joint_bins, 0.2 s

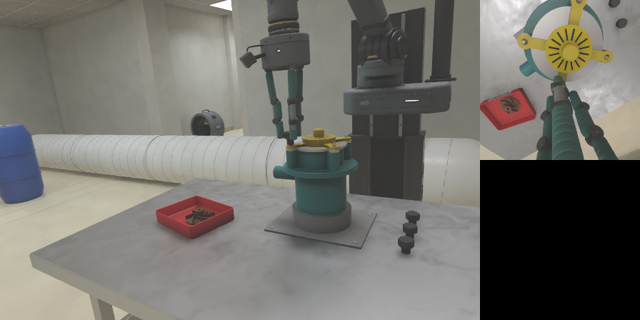R joints -13 33 29 96 -18 65 133, 568 -95 991, -1 1 -100, -16 99 1, 30. Torso joints 777. Camera 1204 192 1104, -81 -54 -23, -54 84 -9

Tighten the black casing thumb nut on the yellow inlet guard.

136 117 125 133 128 125 67 80 128
